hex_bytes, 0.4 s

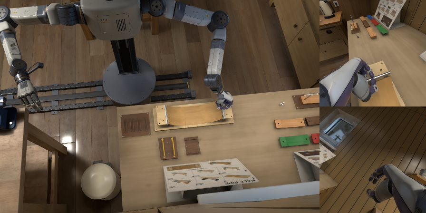R -557 1196 441, 37 62 -69, 29 -79 -54, 22, tips 15 28 124, 24 65 125, 6 65 125, -10 40 66, -22 39 59. L 379 1451 526, -9 88 -47, -98 -16 -10, 0, tips 18 -36 106, 19 -54 108, 7 -44 68, -10 -41 61, -22 -41 55. Base. Camera 1528, 1 94 35, 100 -1 0

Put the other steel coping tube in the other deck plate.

800800800800800800C52800800800800800800800800800800800800800800800800804804800800800F067FD87581D7F379980F800800800800800800800800800800800800
